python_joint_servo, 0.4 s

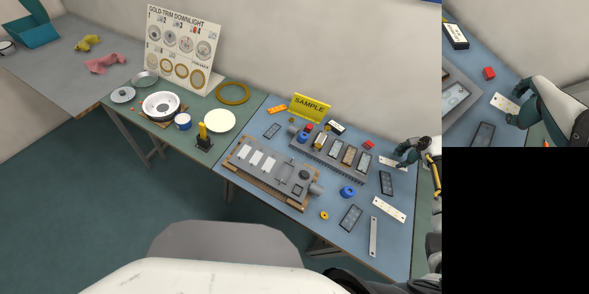R joints 19 51 63 46 -53 3, 463 -656 41, 0 0 -100, 92 -40 0, 43, tips 15 18 124, 23 76 125, 6 76 125, -10 40 66, -21 39 60. Torso joints 376. Base. Camera 73 -2 646, 56 4 -83, 7 -100 -1
arm.servo_j([0.327, 0.892, 1.101, 0.797, -0.924, 0.060])
arm.gripper.move(0.043)
arm.move_thumb(0.015, 0.018, 0.124)
arm.move_index(0.023, 0.076, 0.125)
arm.move_middle(0.006, 0.076, 0.125)
arm.move_ring(-0.010, 0.040, 0.066)
arm.move_little(-0.021, 0.039, 0.060)
torso.move(0.376)
base.move(0.000, 0.000, 0.000)

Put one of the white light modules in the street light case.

arm.servo_j([0.335, 0.878, 1.066, 0.794, -0.892, 0.034])
arm.gripper.move(0.044)
